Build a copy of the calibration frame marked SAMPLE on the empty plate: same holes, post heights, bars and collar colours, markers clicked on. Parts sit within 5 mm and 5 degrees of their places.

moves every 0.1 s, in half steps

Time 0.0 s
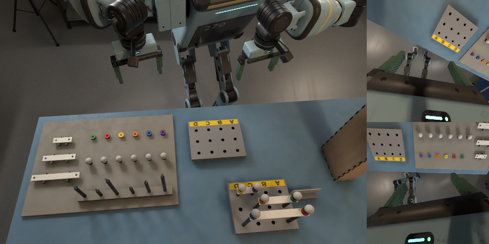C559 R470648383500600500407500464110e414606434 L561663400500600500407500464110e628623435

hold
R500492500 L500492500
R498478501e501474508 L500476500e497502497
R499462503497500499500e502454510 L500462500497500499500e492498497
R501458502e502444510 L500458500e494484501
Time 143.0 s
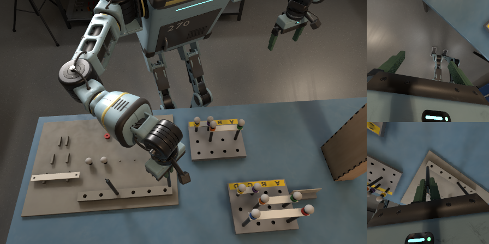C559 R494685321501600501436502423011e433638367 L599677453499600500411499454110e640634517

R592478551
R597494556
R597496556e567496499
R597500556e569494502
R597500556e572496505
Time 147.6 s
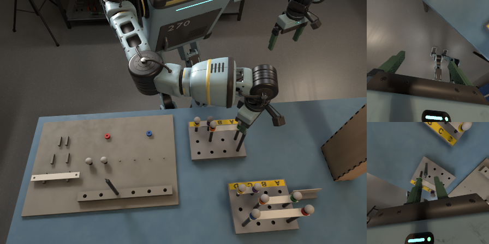C559 R552679358501600501436502423032e476634372 L599677453499600500411499454110e640634518

R402476456
R400484457
R399490459e409496481
R398494458501500502500e414496488
R397496456e416498493
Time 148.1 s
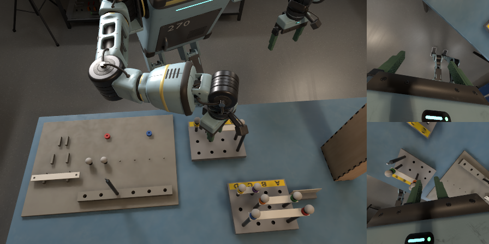C559 R524674346501600501436502423032e451633366 L599677453499600500411499454110e640634518

R400496457e414500499
R398498458e416502502
R400498457501500502500e424504507
R400496457e426500511
R400500457e428498514
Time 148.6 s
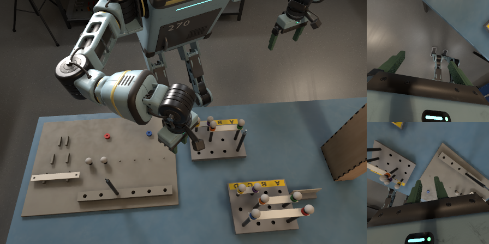C559 R497673335501600501437502423032e429634367 L599677453499600500411499454110e640634518

R398502458
R400498457
R398504458
R398504458
R398508458501500502500
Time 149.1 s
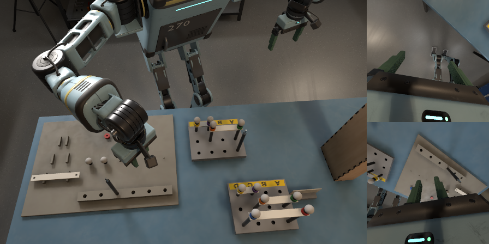C559 R470674324501600501437502423032e413635373 L599677453499600500411499454110e640634518

R403512458
R413516462e466498517
R427518469500500500500
R452522480
R473524488
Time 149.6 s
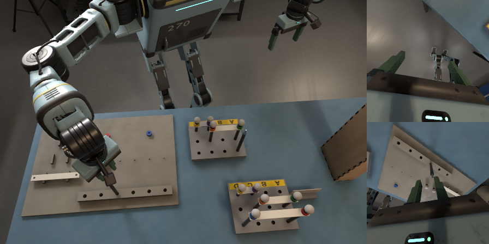C559 R449678315501600502437502423032e405635376 L599677453499600500411499454110e640634518

R489514494
hold
R500500500
hold
R498504501
R497518497
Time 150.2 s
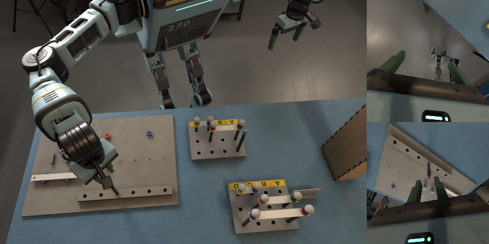C559 R447681314501600501437502423032e404636377 L599677453499600500411499454110e640634517

R495536493
R496552495
R497558499
R500550500
R501538502
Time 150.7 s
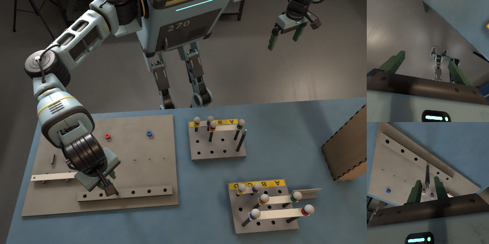C559 R446693313501600501436502423032e404640377 L599677453499600500411499454110e640634517

R501526502
R500516500
hold
hold
R500500500500500500468
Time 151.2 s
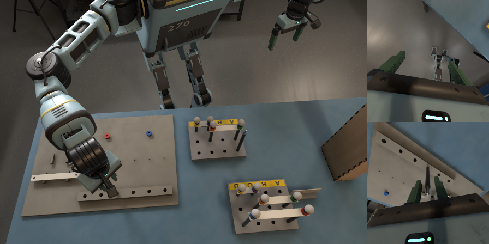C559 R446697314501600501436501423032e404642377 L599677453499600500411499454110e640634517

hold
hold
hold
hold
hold
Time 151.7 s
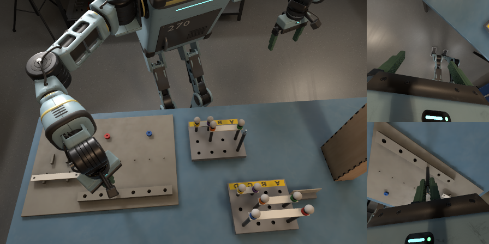C559 R446697314501600501436501423011e404642377 L599677453499600500411499454110e640634517

R500474500
R505450502
R526438515e505474496
R552444528
R572460540
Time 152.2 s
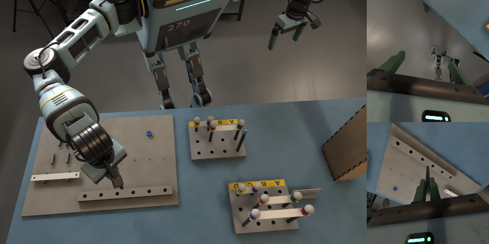C559 R453684318501600501436501423010e405637376 L599677453499600500411499454110e640633518

R585480548
R590490550
R590496550e536496482
R592498551
R592498551
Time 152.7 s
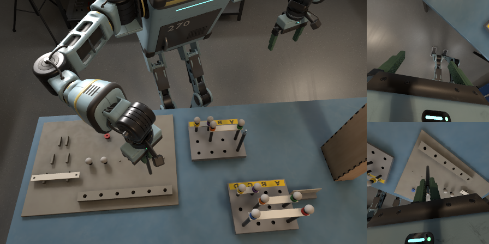C559 R475682330500600502436501423010e413637372 L599677453499600500411499454110e640634517

R591500552
R588504551
R590506550499500498500e556500484
R590506550
R590508550
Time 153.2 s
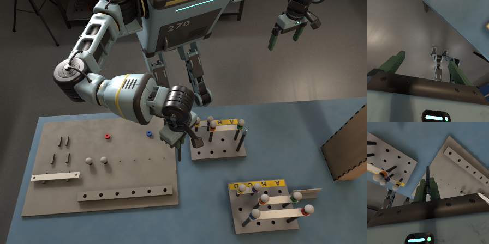C559 R502683344500600501436501423010e428638368 L599677453499600500411499454110e640634517

R587512549
R578518544
R564524535
R544528524
R524526514e518506501
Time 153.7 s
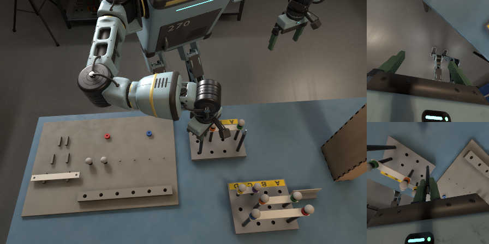C559 R519689354500600502436501423010e443642366 L599677453499600500411499454110e640634517

R509516505
R503506501
hold
hold
hold
R496500502
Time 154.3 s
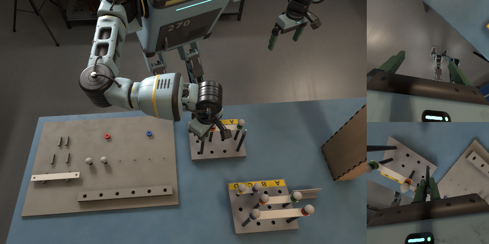C559 R520691354500600502436502423010e444642366 L599677453499600500411499454110e640634518

R491502504
R489504505
R492506506
R495508504
R496510502
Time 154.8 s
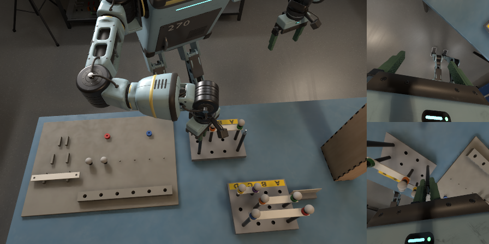C559 R518692355500600502436502423010e442643366 L599677453499600500411499454110e640634518

R498510501
R500510500
R500512500
R500512500
R500512500
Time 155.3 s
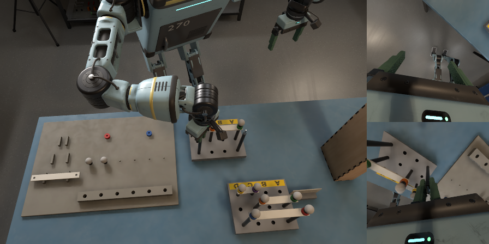C559 R518695355500600502436502423010e442644366 L599677453499600500411499454110e640634518

R500512500
R500512500
R500510500
R500506500
hold
hold
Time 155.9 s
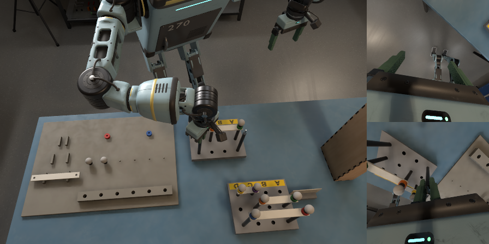C559 R518697355500600502436501423010e442645367 L599677453499600500411499454110e640634518

R500504500500498500512
hold
R500504500500500500500
hold
R500488500
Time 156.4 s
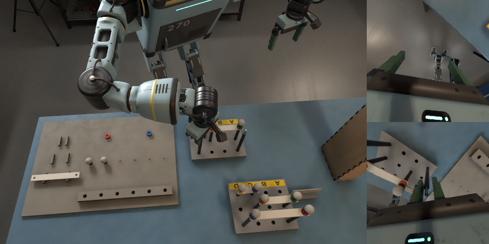C559 R518698355500600502437501423022e442646367 L599677453499600500411499454110e640634518

R500464500
R500438500
R502416499
R481424495500498500519e486460498
R440458487500490500500e446474502
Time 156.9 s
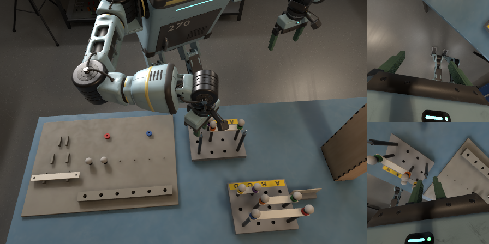C559 R515681355501600501438501422033e441638366 L599677453499600500411499454110e640634518

R406494480501484502500
R395512476502482499500
R398524477502482499500
R401528478500482500500
R403528479501482502500
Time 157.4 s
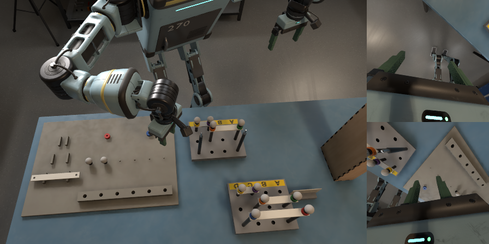C559 R488685349501600501452502412041e417640371 L599677453499600500411499454110e640634518

R401530478501482502500
R401532478500482500500e421498539
R401534478500484500500
R401532478500484500500
R401534478501482502500
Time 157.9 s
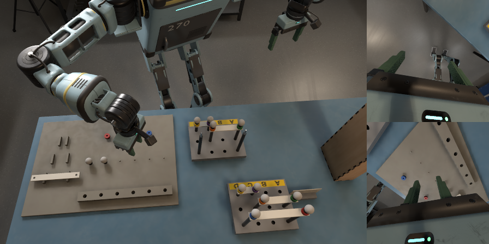C559 R463693344501600501465502406041e397640382 L599677453499600500411499454110e640634518

R401534478500482500500
R402534480500484500500
R402534480500484500500
R403534479500482500500
R401536478500482500500
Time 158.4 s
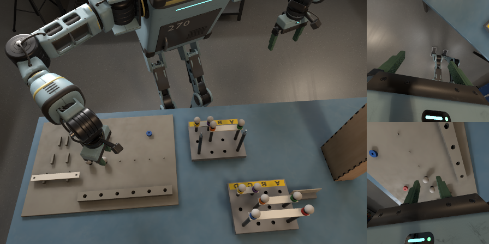C559 R434703338501600501483502402041e384640393 L599677453499600500411499454110e640634518

R401534478500482500500
R403534479501484502500
R403534479501484502500
R402534480500482500500
R401534478500482500500
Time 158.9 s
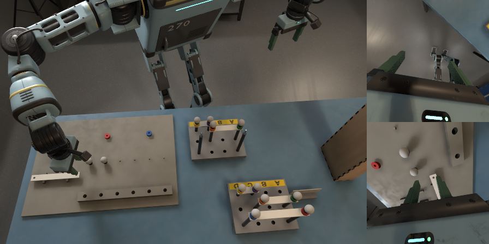C559 R408713332501600502499502400041e379639400 L599677453499600500411499454110e640634518

R406532480500484500500
R418528482500486500500
R433522486500488500500
R452518491500490500500
R469512494498494501500
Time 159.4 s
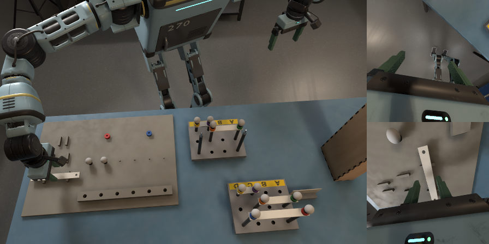C559 R389719329501600502510502401041e378640400 L599677453499600500411499454110e640634518

hold
R496500500
hold
hold
R498510495500502500500
R495518489
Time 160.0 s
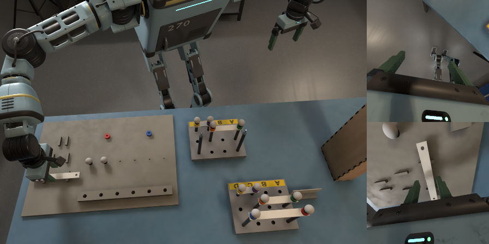C559 R388720328501600501510501400041e379641400 L599677453499600500411499454110e640634518

R497524493
R499522498
R500516500
R500508500
R500504500
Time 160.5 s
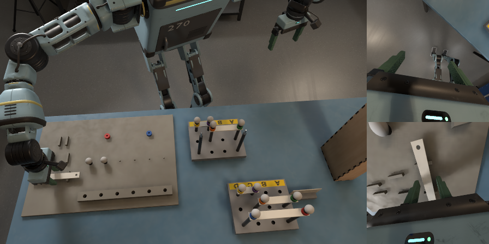C559 R387725327501600501509501400041e380643398 L599677453499600500411499454110e640634518

hold
hold
R500500500500502500460
R500500500500502500460
R500500500500500500462
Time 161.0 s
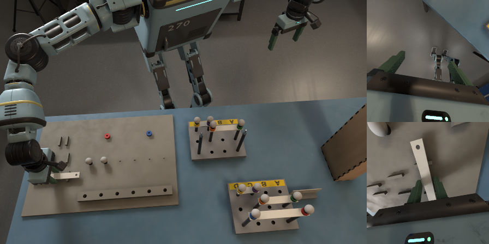C559 R387725327501600501508501400023e380643398 L599677453499600500411499454110e640634518

hold
hold
hold
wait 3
R500476500
R507452501
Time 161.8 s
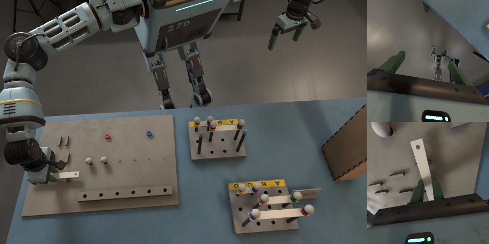C559 R388721327501600501509501400021e380642398 L599677453499600500411499454110e640634518

R536440506
R569444513
R589450518
R594456520
R596460519
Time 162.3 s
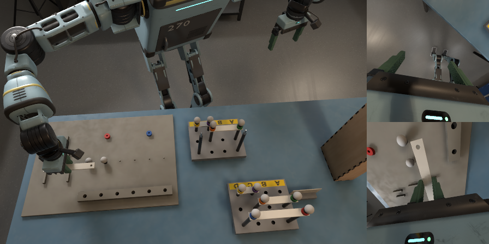C559 R408708331500600501509501400021e378639400 L599677453499600500411499454110e640634517

R598462520
R600464519
R601466521500500500500
R601468521
R599470522e531506467
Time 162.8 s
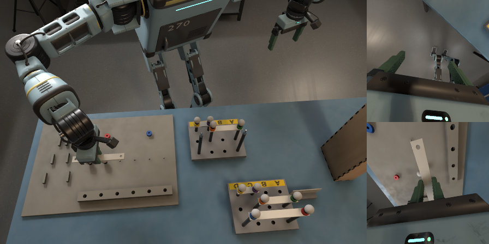C559 R432699336500600501509501400021e383641394 L599677453499600500411499454110e640634517

R600470519e538502462
R600470519
R601470521
R601470521499500498500
R601472521
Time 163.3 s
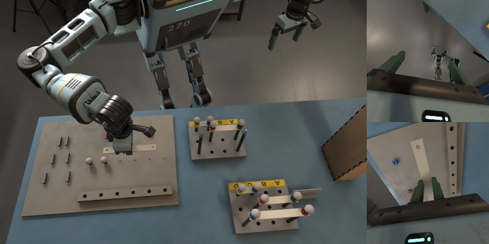C559 R462690342501600501509501400021e395642383 L599677453499600500411499454110e640634517

R601472521
R603472520
R603472520e581498460
R601474521e580492464
R601474521e584488467
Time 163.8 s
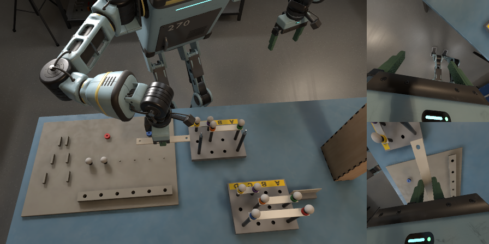C559 R489683347501600502509502400021e416643372 L599677453499600500411499454110e640634517

R602478523
R602478523
R604480522
R603482520
R604486522497500499500
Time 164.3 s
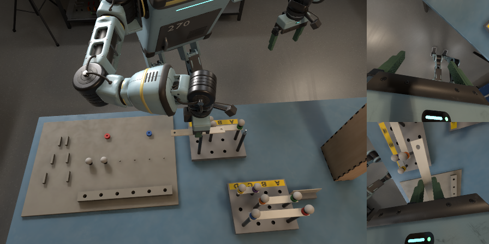C559 R514678352500600502509502400021e441641366 L599677453499600500411499454110e640634517

R601494521
R591504519
R575514517e568496510
R549524511
R526526504
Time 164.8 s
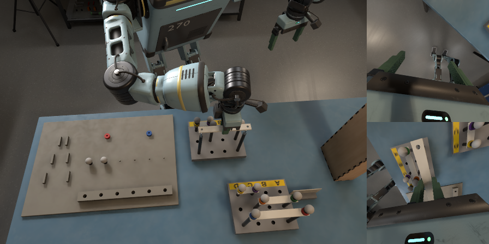C559 R536680357500600501509501400021e461640367 L599677453499600500411499454110e640634517

R510518502
hold
R500500500
hold
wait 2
R498502501
